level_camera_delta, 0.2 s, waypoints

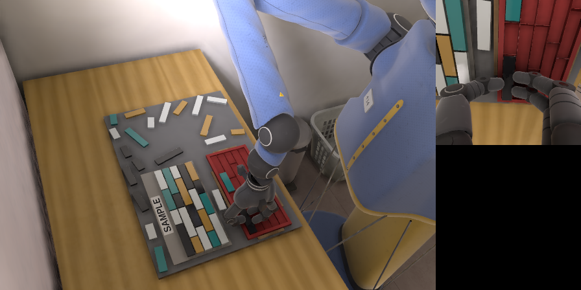R 178 1006 581, 0 100 0, 92 0 40, 14, tips 0 -19 159, 15 17 160, -15 17 160. Base. Camera 1033, 7 76 64, 100 -9 0

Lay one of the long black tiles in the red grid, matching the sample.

R500502500500500500486t500504498i500497499m500497499
